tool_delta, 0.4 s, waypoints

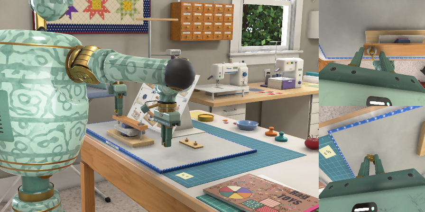R 28 415 1393, -1 100 0, -53 -1 85, 16. L -178 361 1710, 0 100 1, 32 1 -95, 46. Base. Camera 484, 0 20 98, 100 -1 0

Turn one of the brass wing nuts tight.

R500529481500500448484 L500500500 B500500500
